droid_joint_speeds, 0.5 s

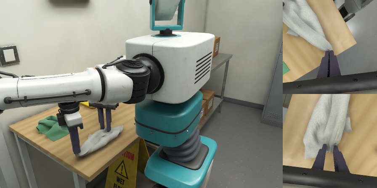R joints 80 10 -98 102 78 -83 -12, 357 21 15, 1 0 -100, 96 27 1, 22. L joints 101 62 -116 136 82 -75 -45, 311 236 53, 0 0 -100, -88 47 0, 2. Torso joints 397. Base. Camera -230 632 536, 49 -78 -38, -85 -53 -1

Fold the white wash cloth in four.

[0.00, 0.00, 0.00, 0.01, -0.01, 0.00, 0.01, 0.88, 0.00, 0.00, 0.00, 0.00, 0.00, 0.00, 0.00, 1.00, 0.000, 0.000, 0.000, 0.000]
